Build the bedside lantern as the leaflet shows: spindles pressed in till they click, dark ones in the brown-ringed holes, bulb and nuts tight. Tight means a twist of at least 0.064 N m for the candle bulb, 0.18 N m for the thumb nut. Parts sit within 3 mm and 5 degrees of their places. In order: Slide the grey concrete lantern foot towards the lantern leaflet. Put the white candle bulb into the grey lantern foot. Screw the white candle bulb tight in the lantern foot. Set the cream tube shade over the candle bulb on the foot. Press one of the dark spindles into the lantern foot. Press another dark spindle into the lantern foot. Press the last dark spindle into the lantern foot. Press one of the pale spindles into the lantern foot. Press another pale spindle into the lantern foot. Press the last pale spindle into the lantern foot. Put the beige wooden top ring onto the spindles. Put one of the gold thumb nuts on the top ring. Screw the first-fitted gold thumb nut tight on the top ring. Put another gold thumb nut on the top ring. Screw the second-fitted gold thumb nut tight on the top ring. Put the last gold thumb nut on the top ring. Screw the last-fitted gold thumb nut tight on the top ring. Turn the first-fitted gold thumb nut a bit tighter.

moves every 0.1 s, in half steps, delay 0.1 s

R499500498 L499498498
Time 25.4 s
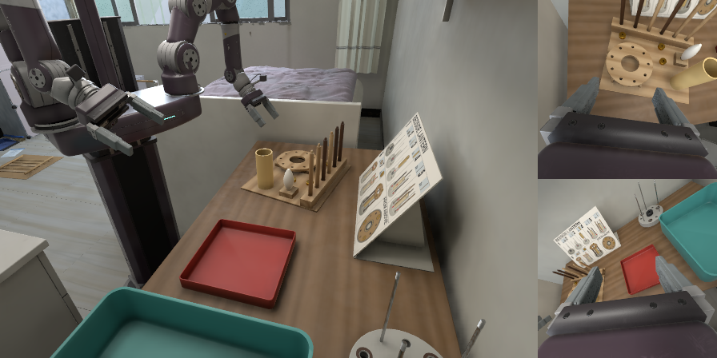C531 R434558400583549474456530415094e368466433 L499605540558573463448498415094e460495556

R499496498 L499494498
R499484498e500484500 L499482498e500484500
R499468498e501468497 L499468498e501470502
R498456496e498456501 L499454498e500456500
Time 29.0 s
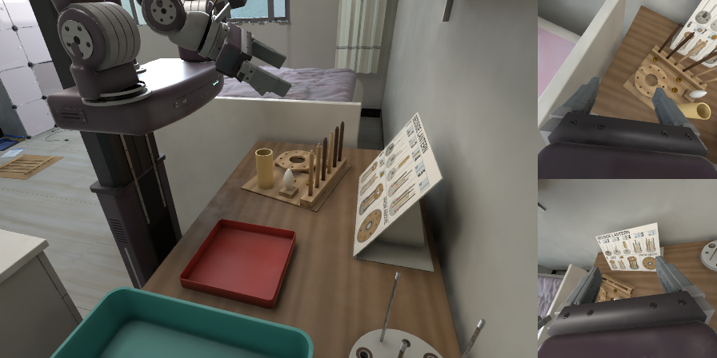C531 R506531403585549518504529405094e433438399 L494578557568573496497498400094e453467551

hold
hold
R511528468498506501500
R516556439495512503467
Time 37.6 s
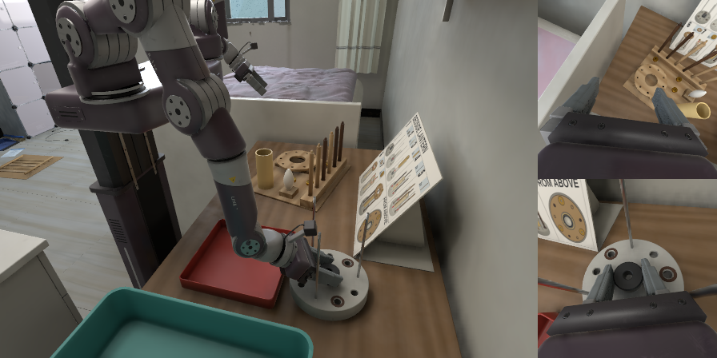C531 R532635371580559511515498401048e468535375 L495578556568573496497498400094e453467552

hold
R492498506503498501510
R498498501503498501507
R506496493
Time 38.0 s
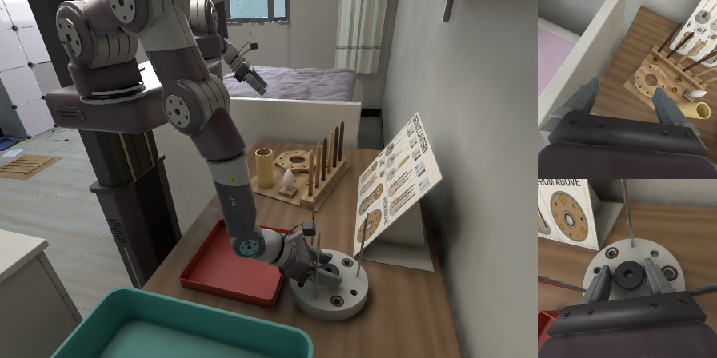C531 R532635372580559512515499401058e468535375 L495578556568573496497498400094e453467552

R509498491
hold
hold
hold
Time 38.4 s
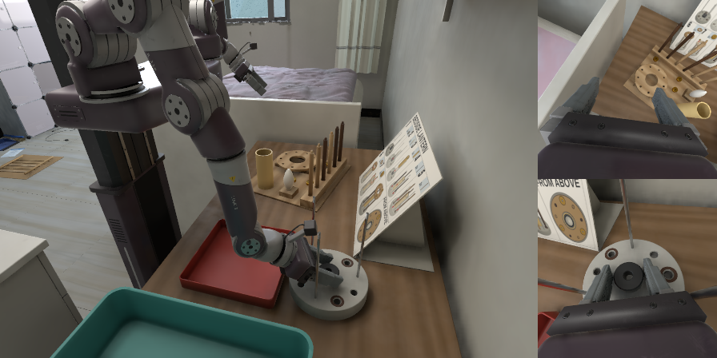C531 R532635371580559512515499401055e468535374 L494578557568573496497498400094e453467552

hold
hold
R488486497
R469472499
R459456502503488501500
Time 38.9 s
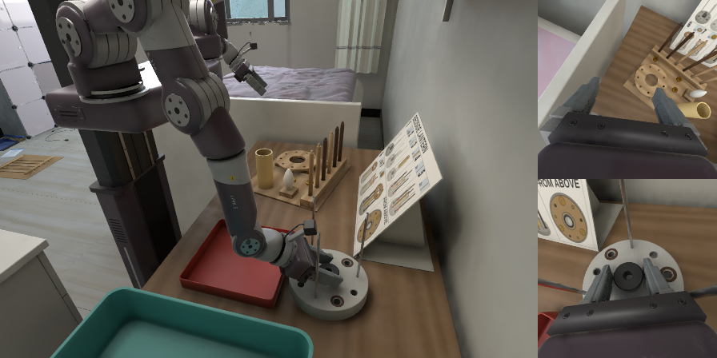C531 R532634371580559511515499401055e468534374 L494578557568573496497498400094e453467552

R459444506502480499500
R457438507502474499500
R455436508502472499500
R455436508502472499500
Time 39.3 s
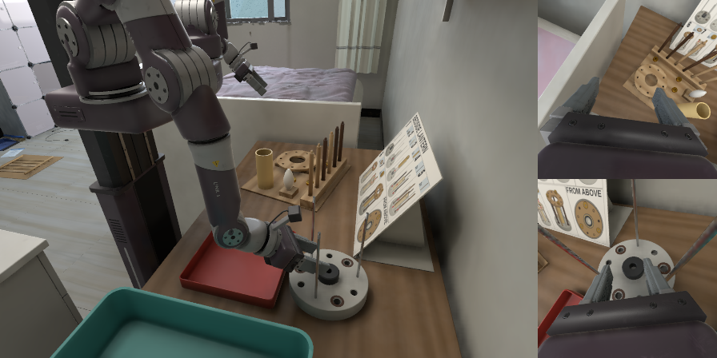C531 R523623372578559521526499403055e464522370 L495578556568573496497498400094e453467552

R457436507502472499500
R461444507502476499500
R468454506502480499500
R482474504e482480500
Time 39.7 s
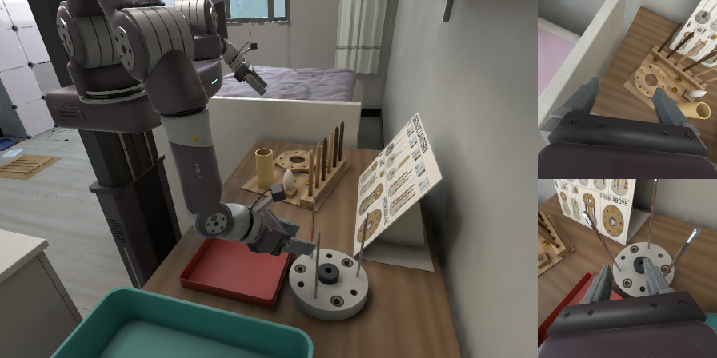C531 R513610374573559535543499410055e459509364 L494578556568573496497498400094e453467552

R494490501500494500500e489496505
Re496502502
hold
B500499499
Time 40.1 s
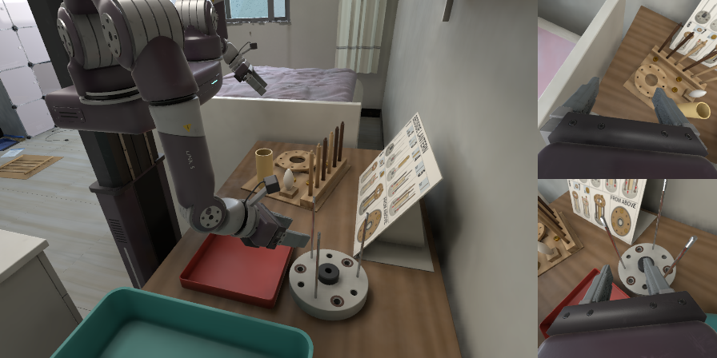C531 R511607374571559539548499412055e457507365 L494578557568573496497498400094e453467552

B500492490
B500478473
B500464456
B500454444
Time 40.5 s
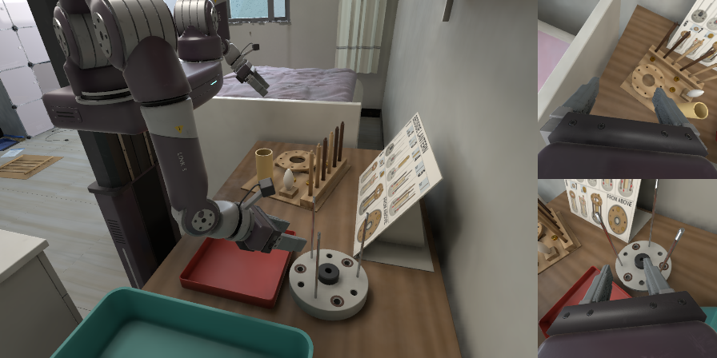C531 R507607369572559536545499411055e453507359 L497579552568573493493497400094e456467546

B499450439
B499452441
B499460451
B500473466
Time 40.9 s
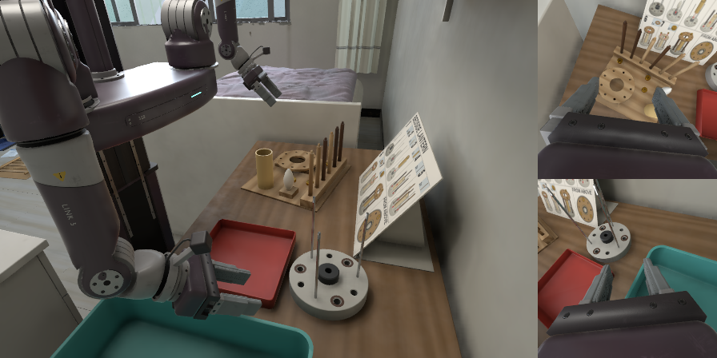C531 R485608333577559524529500404055e430507336 L506577515566573483476499403094e465467520

B500488484
hold
hold
hold
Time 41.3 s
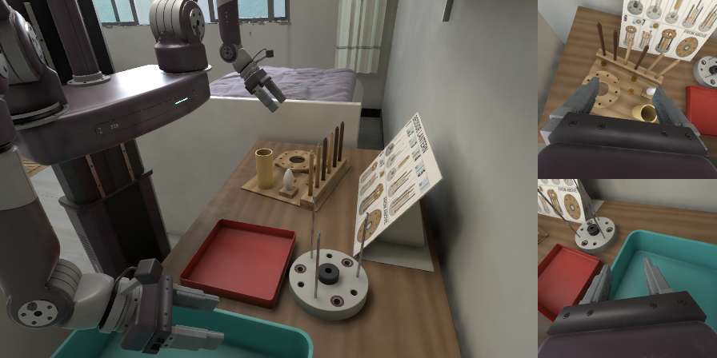C531 R475607324579559519523500403055e421507329 L508578504565573478470498405094e467468511

R497500495
hold
hold
hold
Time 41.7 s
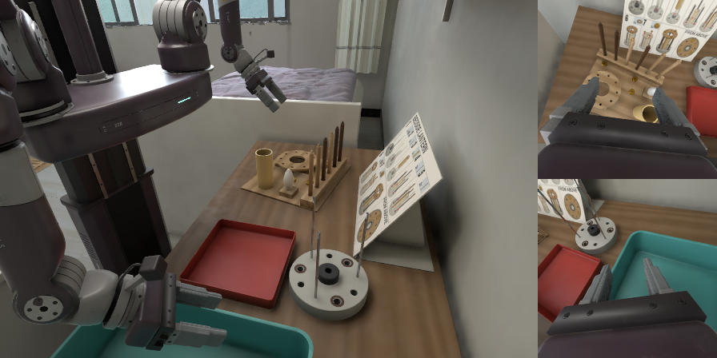C531 R476607324579559519523500403055e421507329 L508578504565573478470498405094e467467511

hold
hold
R525484506500484500500 L500520471503516507500
R550470512502468499500 L499542443508532516460
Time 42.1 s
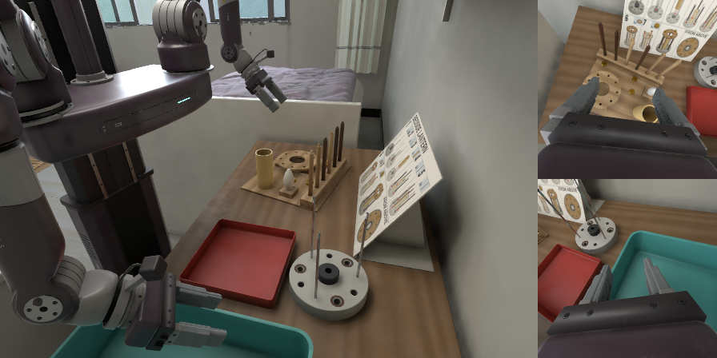C531 R476607324579559519523499403055e421507329 L508578504565573478470498405094e467467511

R562466515502462499500 L503556432510542522460
R562466515502460499539 L505560436513546523474
R560468518502460499500 L506562442517548523500
R556470520502460499500 L504562447519546522500
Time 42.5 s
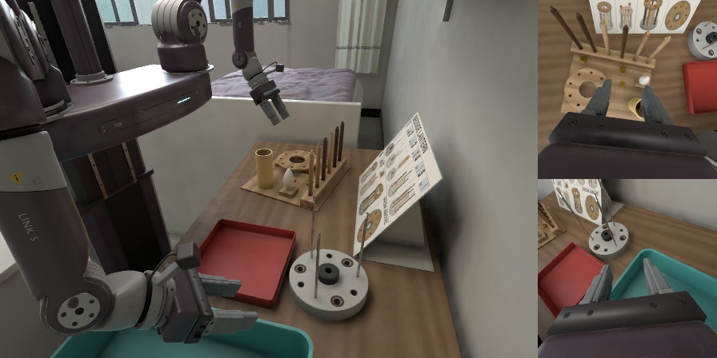C531 R488600327572558538547500412057e429504328 L509589492546583468445498417050e479473507

R552474522501460497500 L503560450521546521500
R549476523501462497500 L505558454525548519500
R545478525501462497500 L506556457527550516500
R540480523502466499500 L507552459529550515500
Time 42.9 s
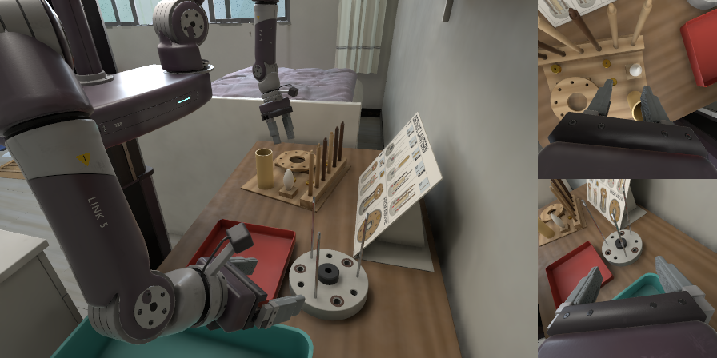C531 R500595332558558558571500429094e439505327 L510603481521593470419499441051e495480497

R523488516502480499500 L507548459530550512500
L505544460531548510500
L504538467532544507500
L502532477529538504500
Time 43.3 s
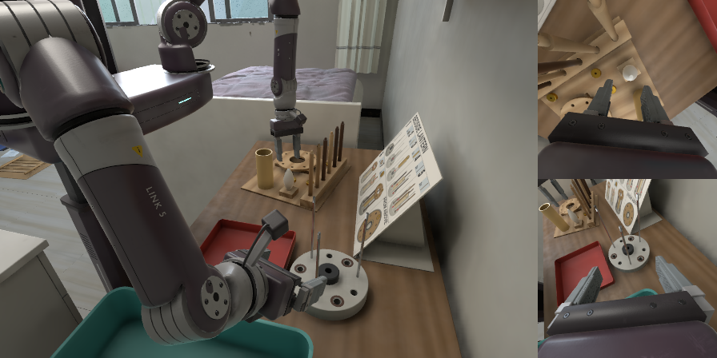C531 R506593336548557567581500442094e445508328 L512615472503599487403499474051e505488478

L500518487516522501500
hold
hold
hold
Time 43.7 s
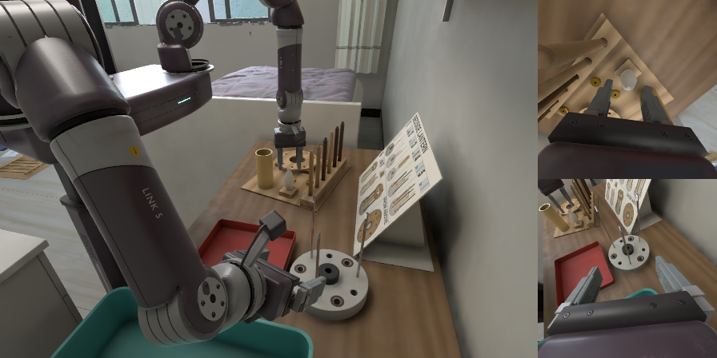C531 R505593335548557567581500441094e445508328 L513619468500600500400500492051e504493467

hold
hold
R497496499
hold
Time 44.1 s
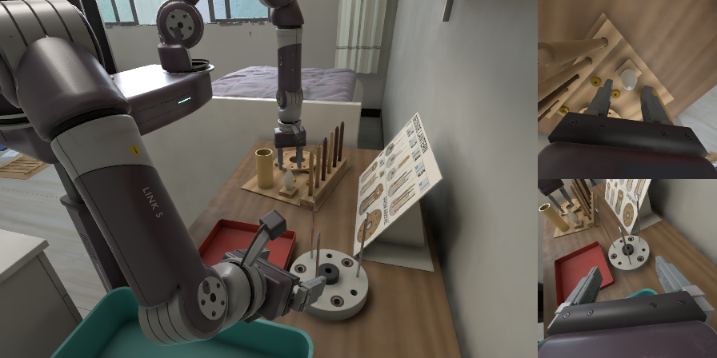C531 R505593335548557567581500441094e445508328 L513619468500600500400500492051e504493467

hold
hold
L494536501500500500496
L493570499
L493568499
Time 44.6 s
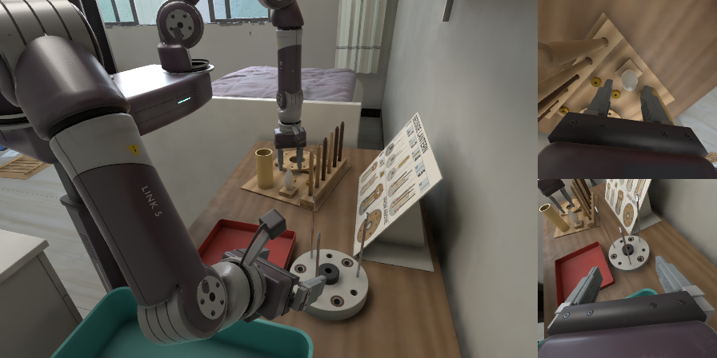C531 R505592335548557567581500441094e445507328 L513622468500600500400500492049e504496467

R498498501500498500500 L496546500
L496522500
hold
hold
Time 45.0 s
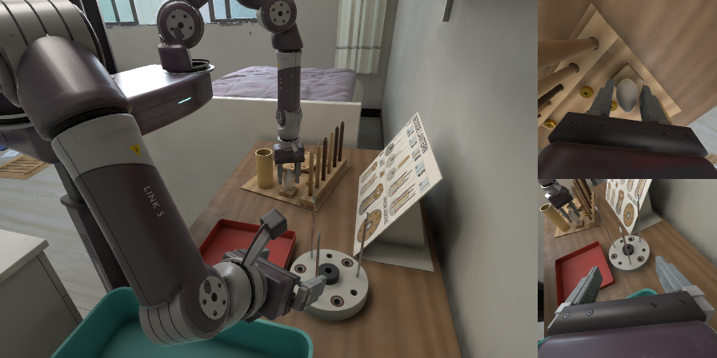C531 R505592335548557567581500442094e445507328 L512633468499600500400499492047e504507467

L498498501501500497495
hold
L498498501500500500495
hold
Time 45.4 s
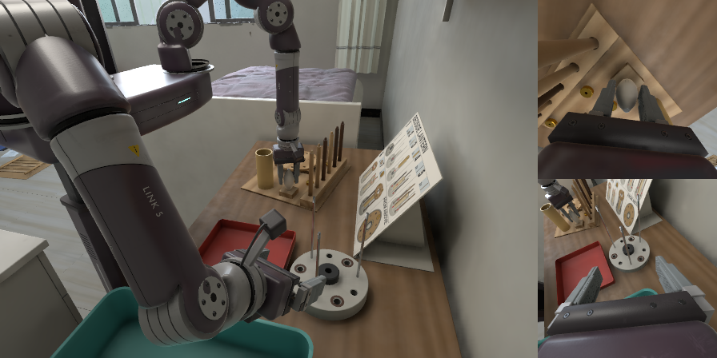C531 R505592335548557567581500442094e445507328 L512633468500600500400500492042e502507467

L497500499500500500495
L496500500
L496500500500500500495
hold
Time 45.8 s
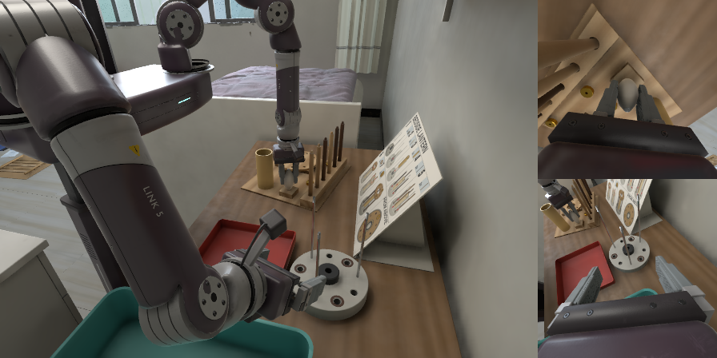C531 R505592335548557567581500442094e445507328 L512633468500600500400500492034e503507467

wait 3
L498500501
hold
L500500500
hold
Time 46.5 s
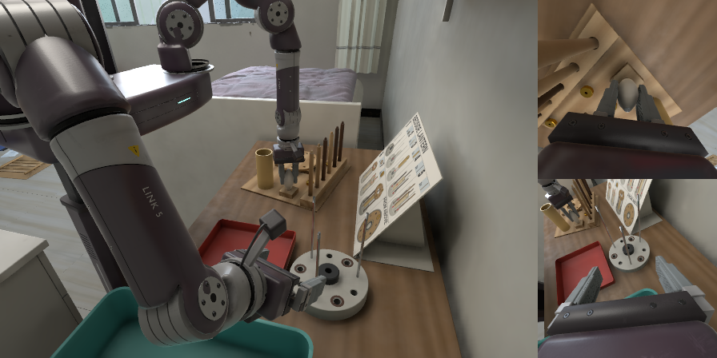C531 R505592335548557567581500442094e445507328 L512633468500600500400500492034e503507467

L500500500499500498500
hold
hold
hold
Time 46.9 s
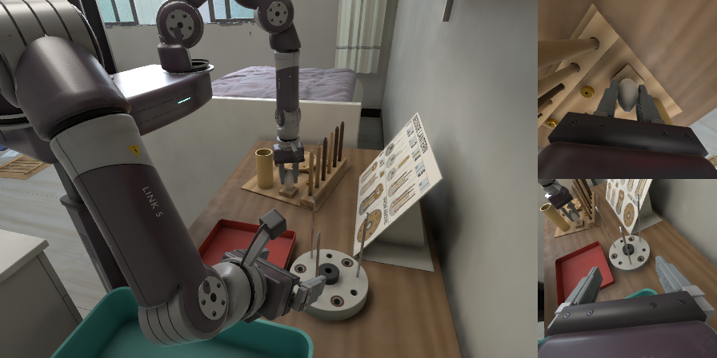C531 R505592335548557567581500442094e445507328 L512633468501600500400501492034e503507467

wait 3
L500470500
L497444495
L489446463
L480464430500498500500
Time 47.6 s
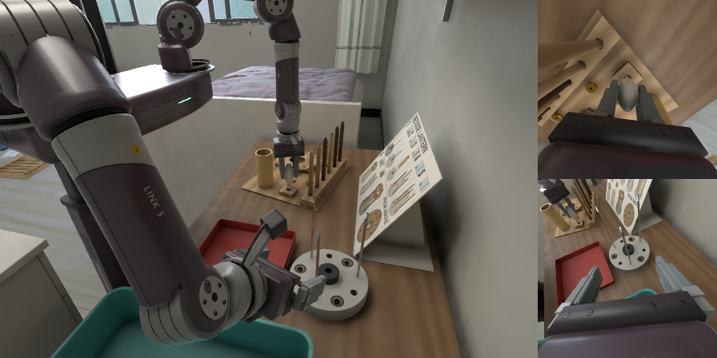C531 R505592335547557567581500442094e445507328 L512626467501600500400501492034e502501466

L479476404
L486480391498502501500
L498480388
L512480390
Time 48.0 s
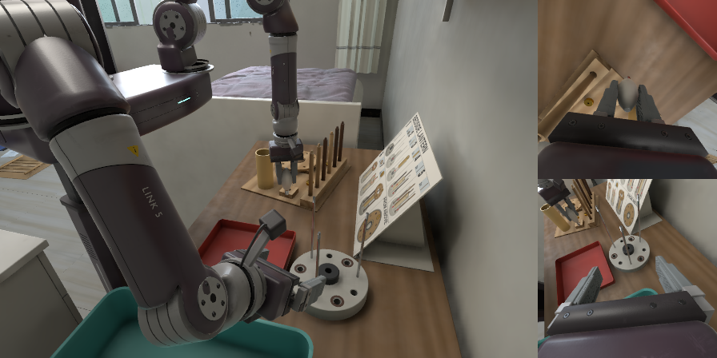C531 R505592335548557567581500442094e445507328 L509621447501600501400501492034e499495450

L527476394496496502500
R498498501 L538474402498490501500
L535478424497488499500
L528482447497488499500
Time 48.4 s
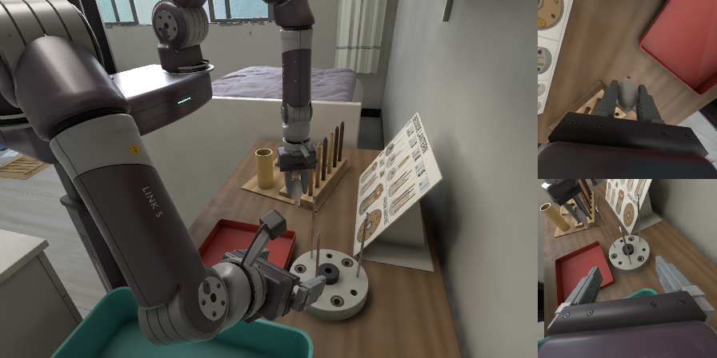C531 R505592335548557567581500442094e445507328 L516616425501600500401501487034e506490431

L527484459498490501500
L525486459500490500500
L524488462497490499500
L520488468497492499500
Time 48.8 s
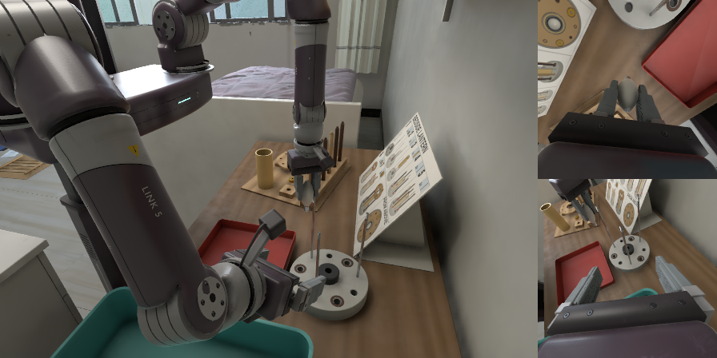C531 R505592335548557567581500442094e445507328 L522613416500600500402500479034e512487421

L516490473498492501500
L517490474500492500500
L519490475500492500500
L521490474499492503500
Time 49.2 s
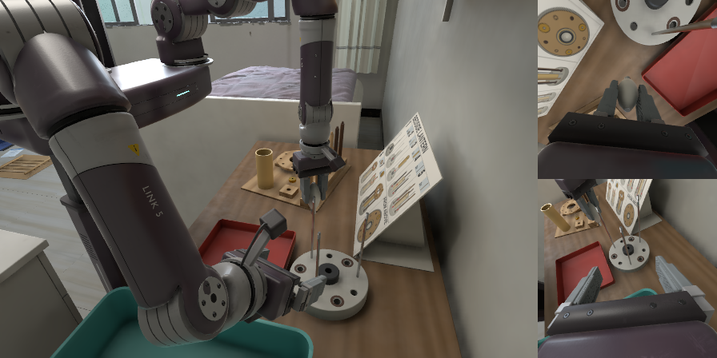C531 R505592335547557567582500442094e445507327 L525611410502600499404502473034e514485417

L520488473500494504500
L525486459500490504500e479506497
L538480431499484507500
L532476405494480507500
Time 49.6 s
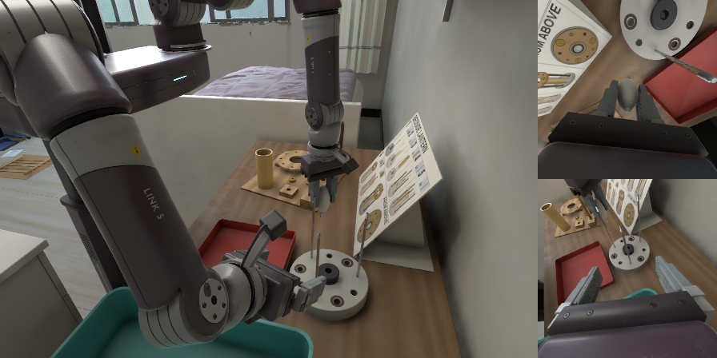C531 R505593335547557567582500442094e446507327 L530610403504600501406504466034e514484413

Re494506507 L524478391493480508500e465526477
L505494394492482511500
L490504381493482512500e459558471
L481514403492486515500e469562481
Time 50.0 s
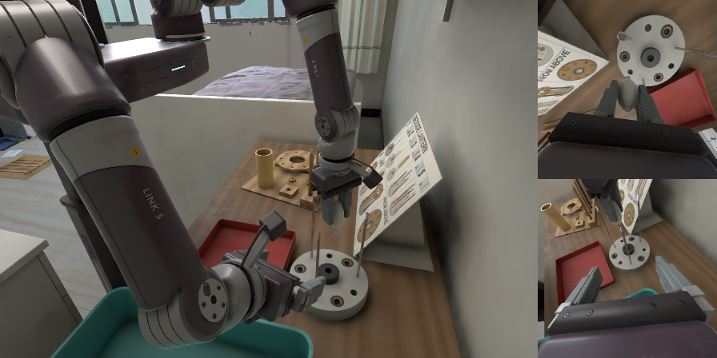C531 R505592335547557567582500442094e445508328 L534606381509600502411509455034e507486403

L474538422491484518500e477578489
L475538434492484520500e482576491
L488518475e504546514
L500498496e516520525
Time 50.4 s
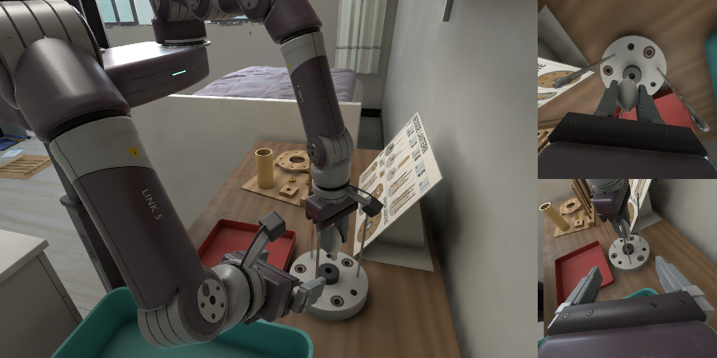C531 R505593335548557567581500442094e445508328 L530613370511599502416510447034e500495395

Le516522525
Le516524525
Le516524525
Le516524524
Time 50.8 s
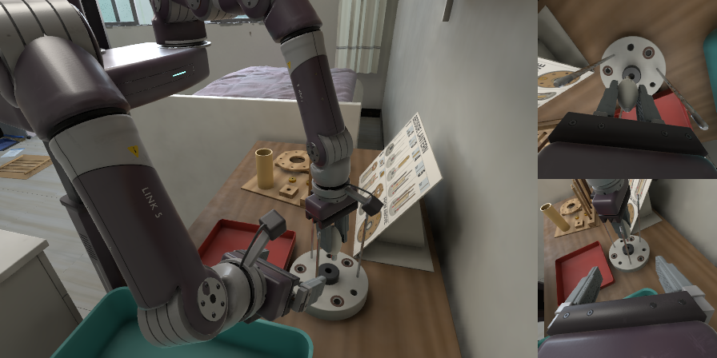C531 R505592335548557567581500442094e445507328 L530612370511599501416510447034e500495395

L498498501500500500500
hold
hold
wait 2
L485482505500502500500
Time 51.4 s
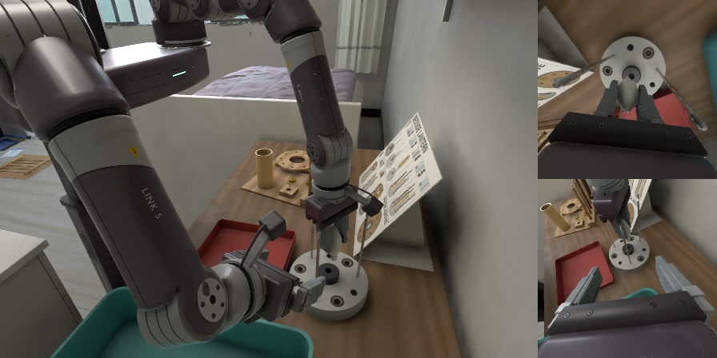C531 R505592335548557567581500442094e445507328 L530613370511599502416510447034e500495395

L468466506500506500500
L447462510500508500500
L430466516500510500500
L419468521500512500500
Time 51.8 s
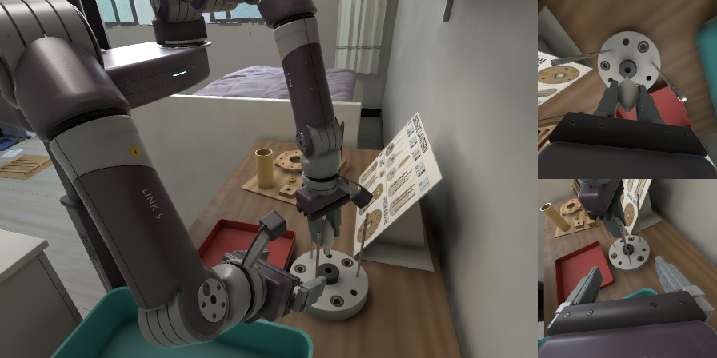C531 R505592335547557567581500442094e445507328 L523607371511599501414510450034e498487394

L413468526501514502500
L413474530501516502500
L414482534500516500500
L423492534500514500500
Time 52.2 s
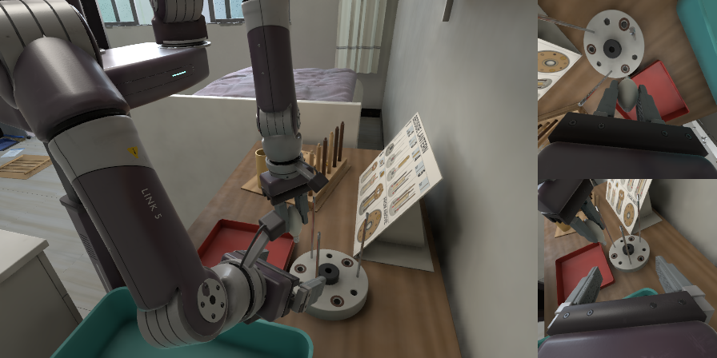C531 R505592335547557567582500442094e445507328 L507601375511599500409510459034e490477391

L436496533501510502500
L462498522501506502500
L485500511
hold
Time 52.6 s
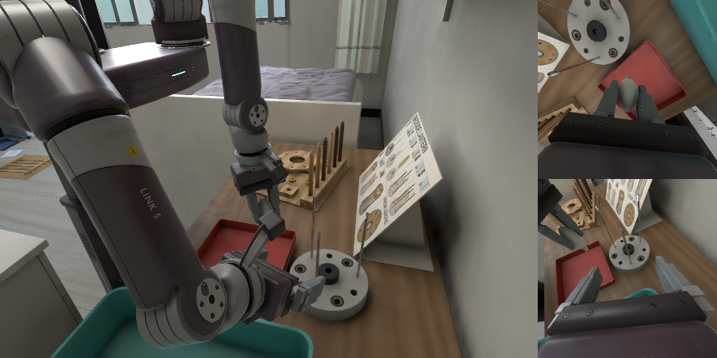C531 R505592335548557567582500442094e445507328 L494600380511599499407510466034e480475394

hold
hold
hold
hold
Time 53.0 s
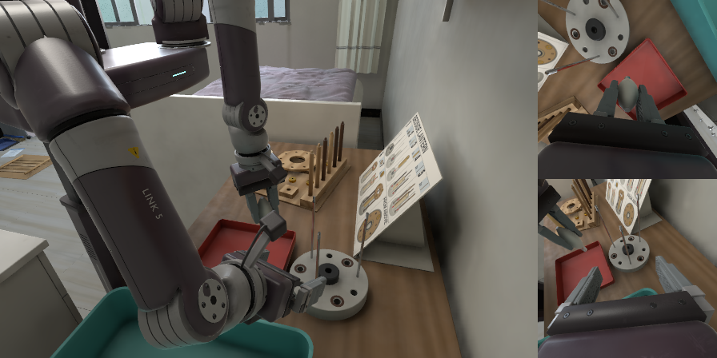C531 R505593335548557567581500442094e445507328 L494600380511599499406510466034e480475394

L498498505
hold
hold
hold
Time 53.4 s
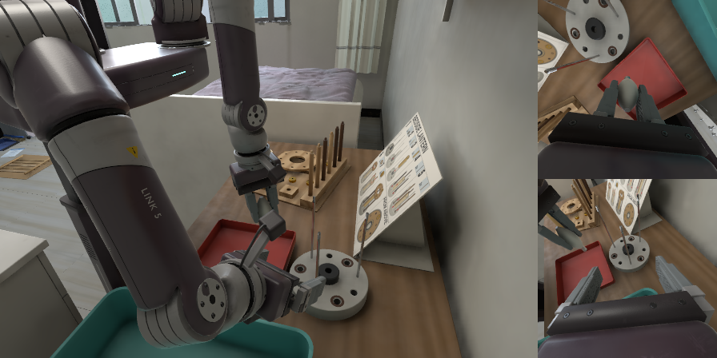C531 R505592335548557567581500442094e445507328 L493600381511599499406510466034e480475394

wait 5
L499498503
L500498500497500499500
L499498498489502501500
L499498498484502503500
L503496496480502500500e498506543
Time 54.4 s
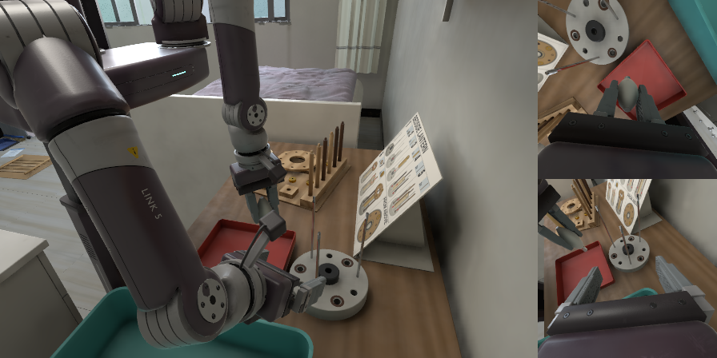C531 R505592335548557567581500442094e445507328 L493600380511599496406509466034e479475396

L505498496479502499500
L514494493481498498500
L525492492488494499500
L537498489498492501500
